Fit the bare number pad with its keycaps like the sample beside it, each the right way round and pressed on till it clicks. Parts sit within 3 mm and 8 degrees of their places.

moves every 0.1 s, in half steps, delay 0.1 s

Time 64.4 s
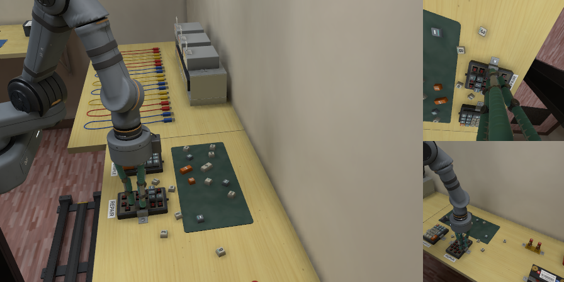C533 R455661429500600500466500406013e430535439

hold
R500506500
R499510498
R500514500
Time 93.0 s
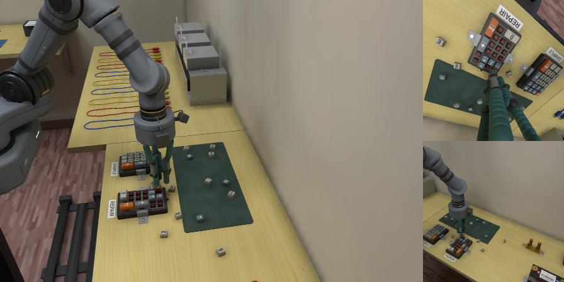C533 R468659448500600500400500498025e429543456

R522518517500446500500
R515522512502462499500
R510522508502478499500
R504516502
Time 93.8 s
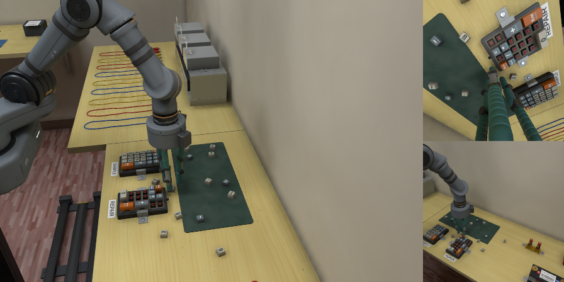C533 R473665452500600500408500462030e435546457

hold
hold
hold
R500506500
R500512500
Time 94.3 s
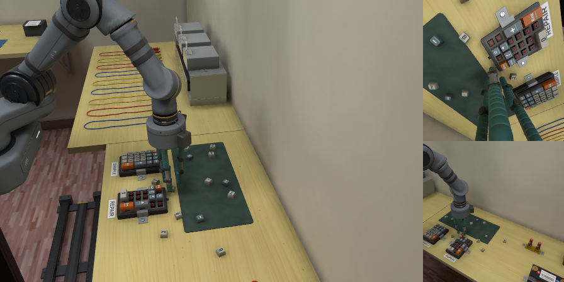C533 R473666452500600500408500462030e435547457

R500516500
R500514500
R500510500
R500504500500500500488
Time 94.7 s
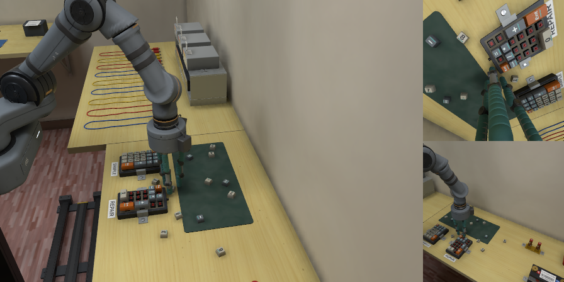C533 R473669451500600500407500462030e437548457

hold
hold
hold
hold
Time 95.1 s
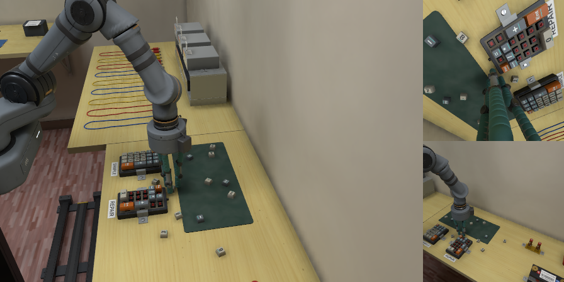C533 R473669451500600500407500462021e437548457

hold
R500498500500500500496
R500484500
R500466500500496500500
R494456494500482500500
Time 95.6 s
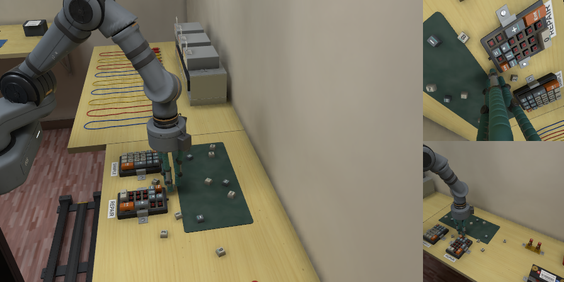C533 R473665452500600500408500461020e435546457

R485456488500466500500
R476468480500440500500
R469484473498418501500e476484489
R466496469499410503500
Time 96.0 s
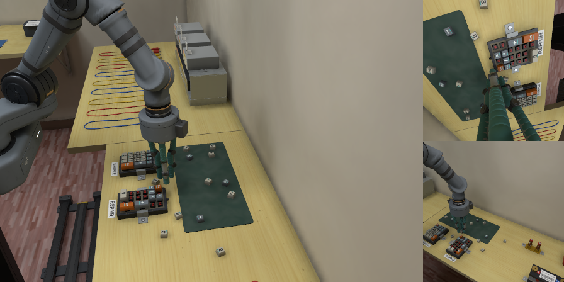C533 R468658447501600500433501426020e428540455

R464500469499408503500
R465500468498408501500
R465500470500410500500
R465500470500408500500
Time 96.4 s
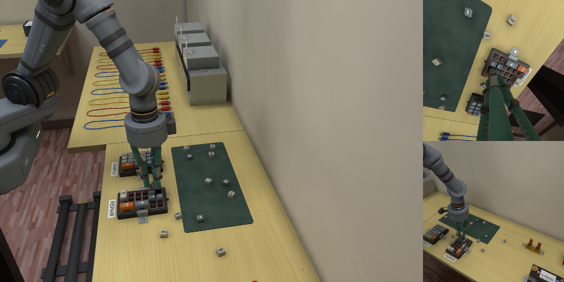C533 R460658440501600501496501400020e425537451

R465502470498410501500
R469504473499418503500
R473506477499430503500
R483508485500452500500
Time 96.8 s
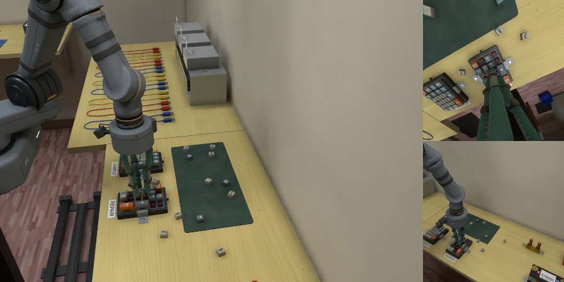C533 R453658434500600501555500416020e424535446

R490510492500474500500
R495506496498488501500
hold
hold
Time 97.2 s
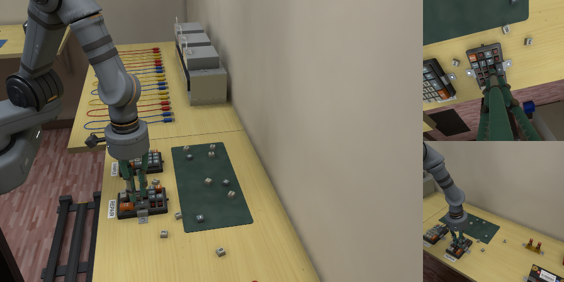C533 R452660433500600500565500424020e424535445

R500500500
R500502500502502499500
R500508500
R500510500
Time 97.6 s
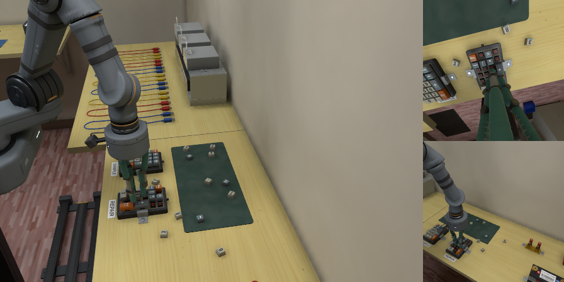C533 R452660433500600501564500424020e424535444

R500508500
R500506500
R500504500
R500502500
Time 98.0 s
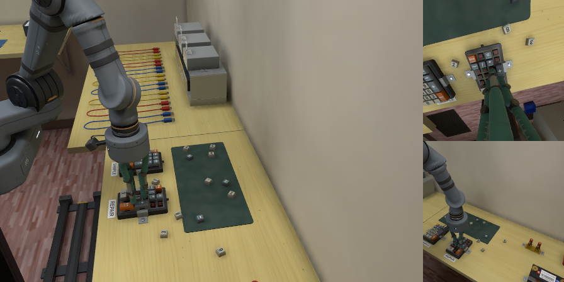C533 R452662433500600501564500423020e426536444

hold
R500502500500500500510
hold
R500502500500500500503
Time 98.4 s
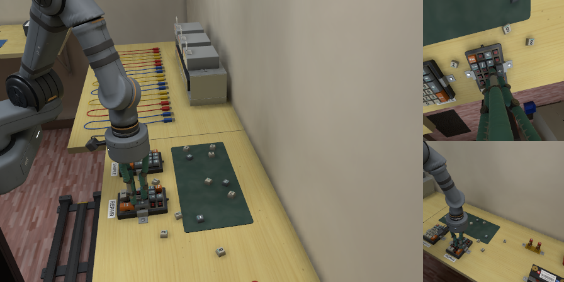C533 R452662433501600501564500423027e426536444

R500498500
R500496500
hold
hold
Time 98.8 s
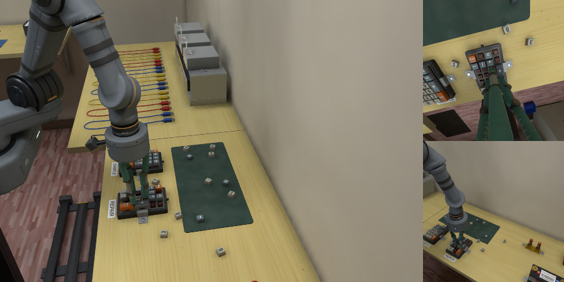C533 R452661433501600501564500423024e425536444

hold
hold
hold
R500500500500500500482
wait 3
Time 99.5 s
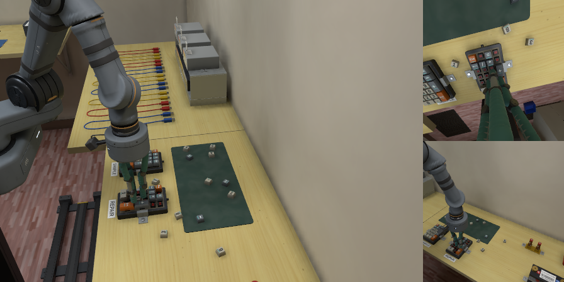C533 R452661433501600501564500423009e425536444

hold
hold
R500502500
R503506501
R503508501498498501500
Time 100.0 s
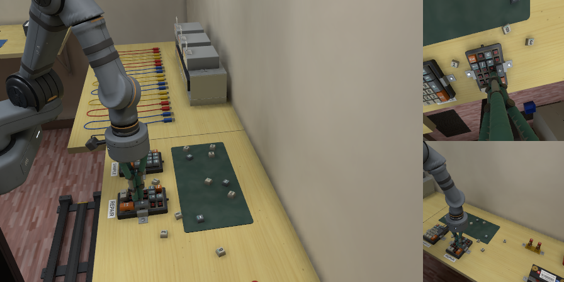C533 R452662433500600501564500423003e426536444

R501506502498494501500
R501508502500494500500
R500512500
R500516500
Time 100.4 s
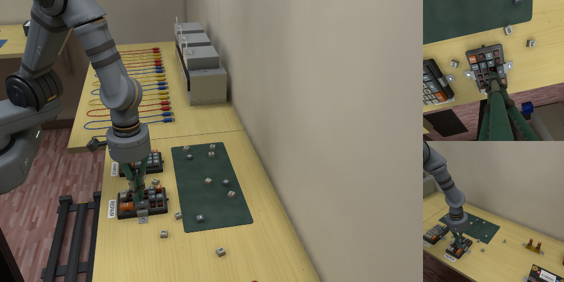C533 R452662433500600500567500426002e426537444

R500520500
R501520502
hold
hold
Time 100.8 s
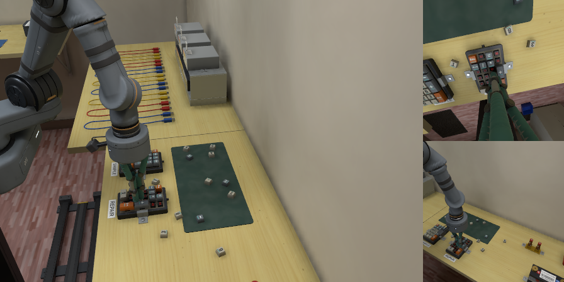C533 R452663433501600500567499426002e427537444

R500504500
R502488503501500502524
R511480521
R523480544502498499500
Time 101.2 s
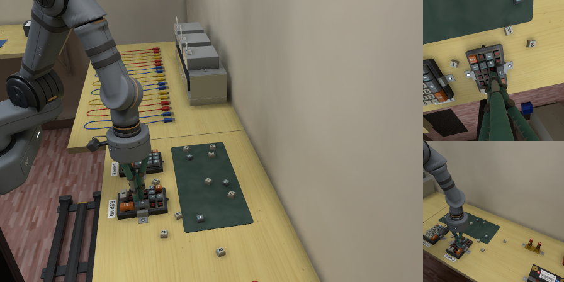C533 R453661434500600500567500426008e425536446

R544490577
R562498603500498500500
R567502614500496500500
R566502617
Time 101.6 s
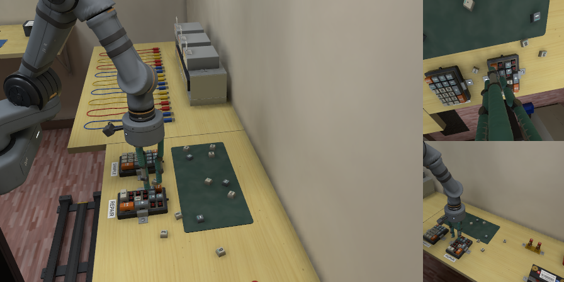C533 R463659452499600500568501427030e430539458

R565508615502498499500
R564514613502496499500e533544567
R560520602
R551522588502498496500
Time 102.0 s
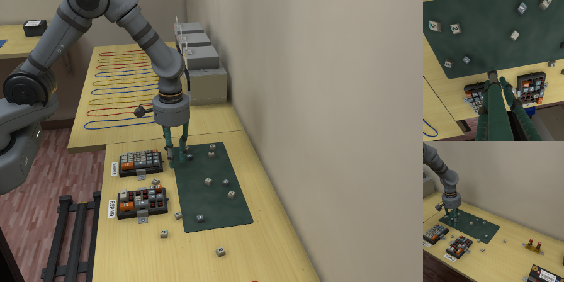C533 R477661477499600500570501429030e437548473

R535516559
R520510532
R510504512
R504502502
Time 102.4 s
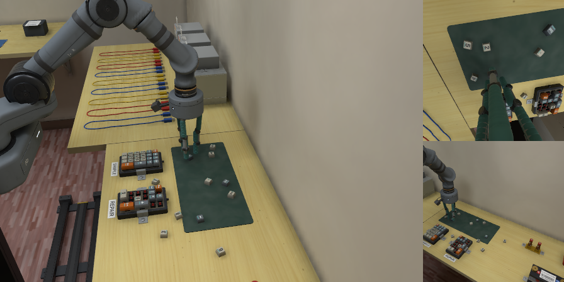C533 R483665489500600500570500429030e440552478

hold
hold
R499506498500498500500
R499514498
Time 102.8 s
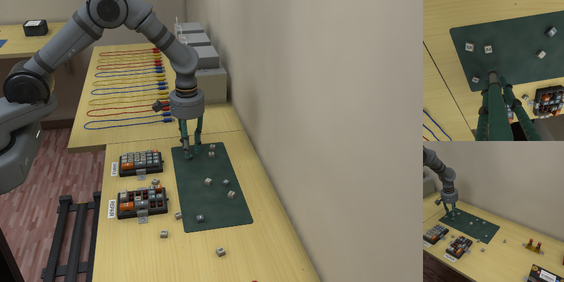C533 R484665489500600501571500429030e441552477

R499516498
R500514500
R500510500
R500504500500500500488
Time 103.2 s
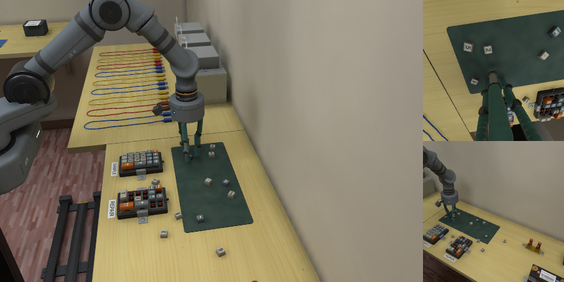C533 R483668489500600501571500430030e442554478

hold
R500500500
hold
hold
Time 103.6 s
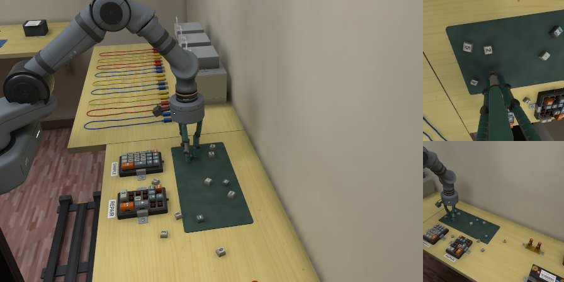C533 R483668489500600501571500430021e442554478

hold
R500498500500500500496
R500484500
R499466498500504500500
R494456487500516500500
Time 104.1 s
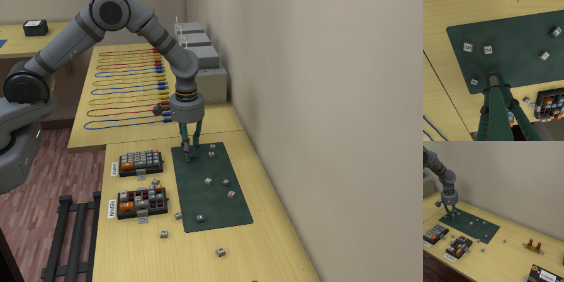C533 R483666489500600501571500429020e440552477

R490454473499534503500
R483468454499558503500
R477488437500580500500
R472498433500588500500
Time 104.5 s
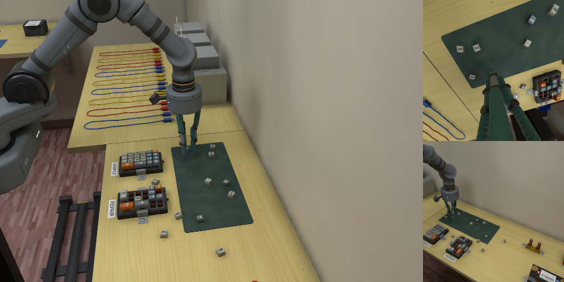C533 R481658481500600501543501410020e435546472

R472500433498588501500
R473500432498588501500
R473500432498588501500
R472500433498588501500
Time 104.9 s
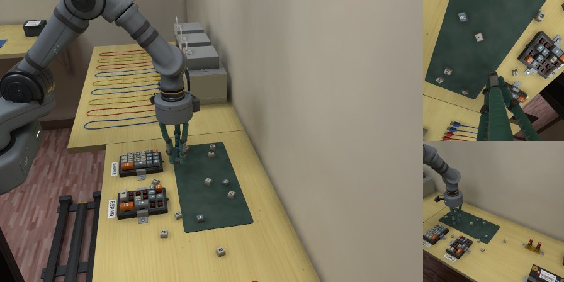C533 R475658466500600501476501403020e431543464

R473500432500588500500
R474500433500590500500
R473502434498588501500
R476504439498578501500e486502474
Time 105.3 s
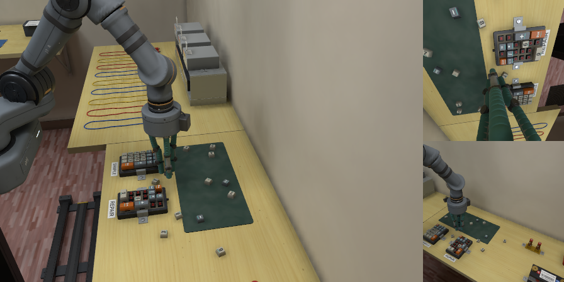C533 R469658451500600501420501440020e428541456

R480506449498566501500
R486508466498546501500
R492508479498526501500
R497506492
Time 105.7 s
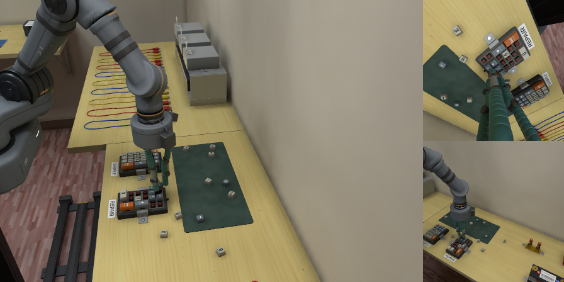C533 R465659441500600500402500479020e427542452

R499502498500502500500
hold
hold
hold
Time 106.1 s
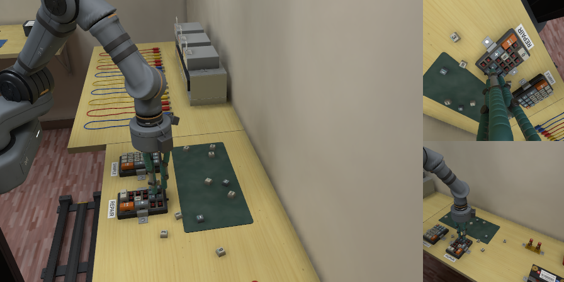C533 R465660440500600500402500482020e427542452

R501502502
R501504502
R500506500
R500508500
R500508500
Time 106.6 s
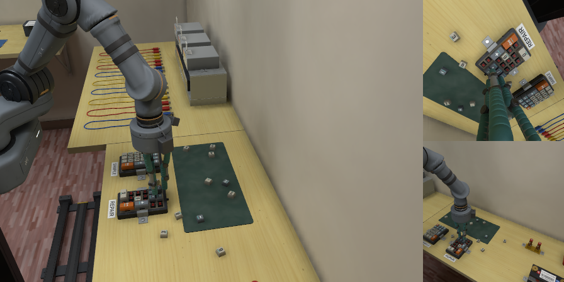C533 R465661441500600500402500482020e428543452

R500506500
R500504500
hold
R500502500
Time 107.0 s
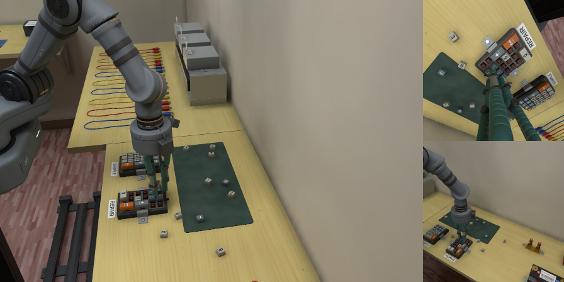C533 R465662441500600500402500482020e428543452

R500502500500500500510
hold
R500500500500500500503
R500498500
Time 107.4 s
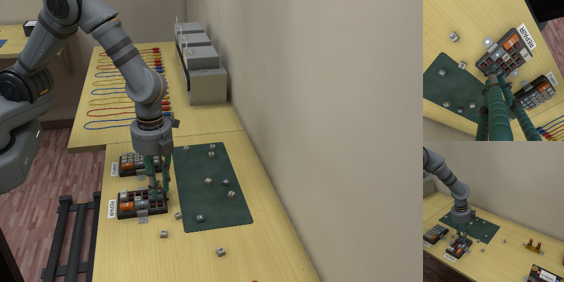C533 R465662440500600500402500482030e428543452

R500496500
R500496500
hold
hold
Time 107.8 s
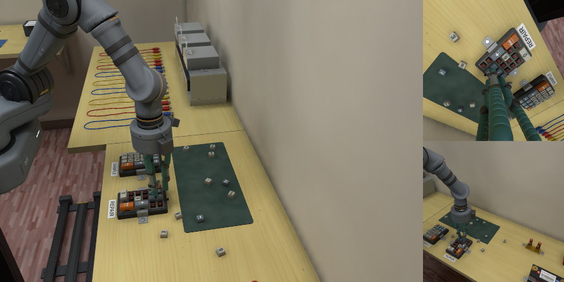C533 R465661441500600500402500482024e428543452

hold
hold
R500500500500500500482
hold
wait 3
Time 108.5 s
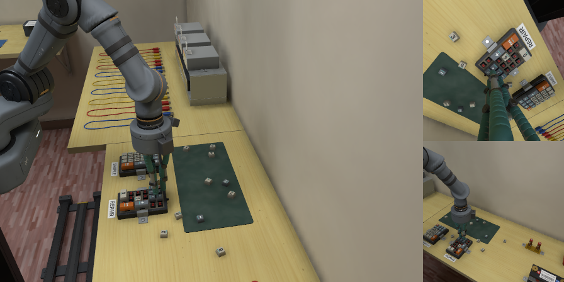C533 R465661441500600500402500482004e428543452

hold
R500502500
R503508501
R503510501500498500500
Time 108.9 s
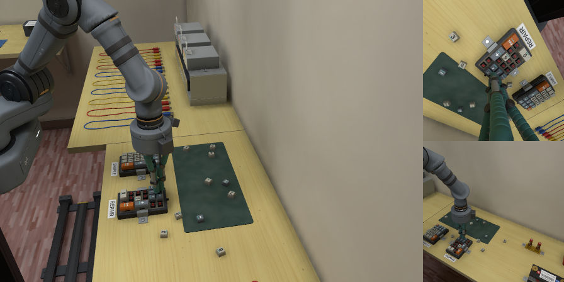C533 R465662441500600500402500482003e428544452

R503506501500492500500
R500506500500490500500
R500512500
R500516500
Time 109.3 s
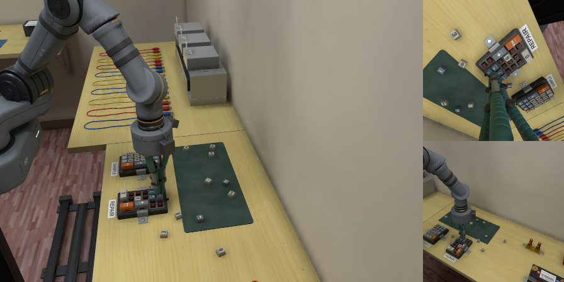C533 R465663441500600500403500477002e429544452

R500518500
R500520500
hold
hold
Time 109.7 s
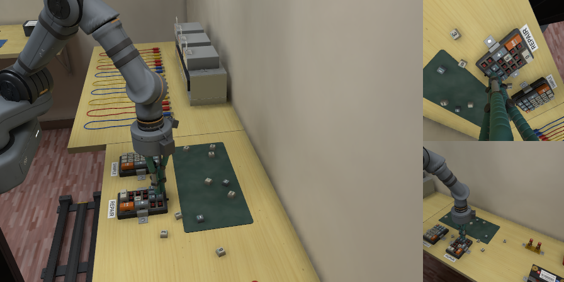C533 R465663441500600500403500477002e429544452

R500504500
R503488501500496500524
R515480505500484500500
R528480511500466500500
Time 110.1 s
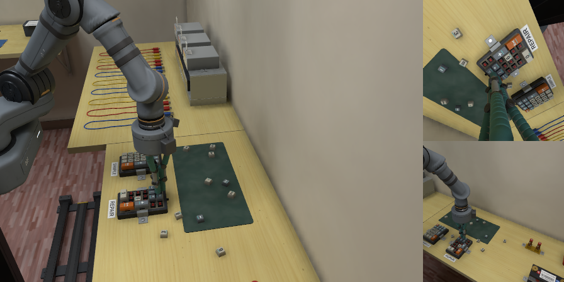C533 R467660441500600500404500472007e429543452

R551490517500442500500
R573498525500424500500
R579502528500416500500
R579502528502414499500
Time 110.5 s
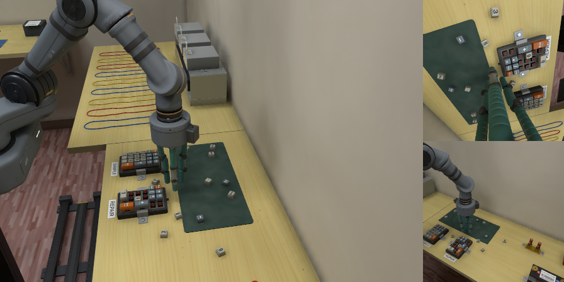C533 R481659446499600500432499427030e437546454

R578500526502414499500
R580500525502412499500
R579508528502412499500
R576516527501416497500
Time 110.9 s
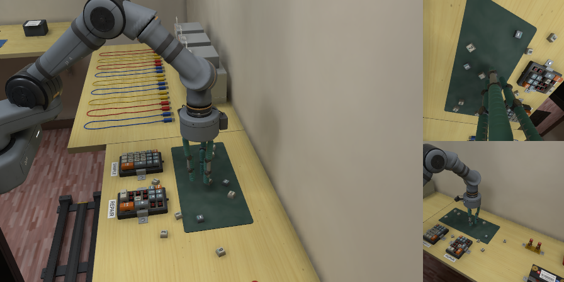C533 R498660452499600500492500400030e450553454

R570520524501424497500
R561520521503434498500
R542516514503454498500
R523512507501474497500
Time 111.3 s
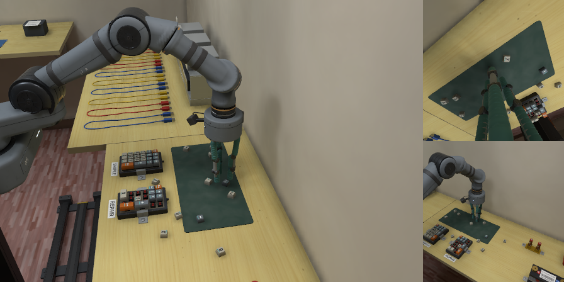C533 R510664457499600501540501408030e459562454

R509504504
hold
R502500499
hold
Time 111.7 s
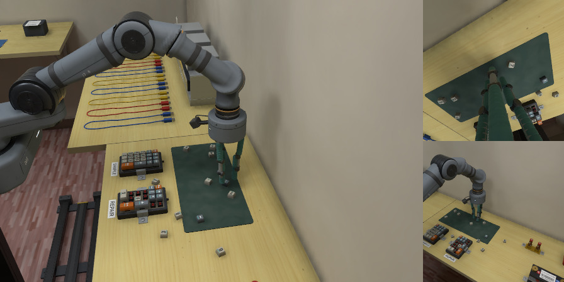C533 R512665457500600500544500410030e460563454

R500502500
R500508500
R499514498
R499516498
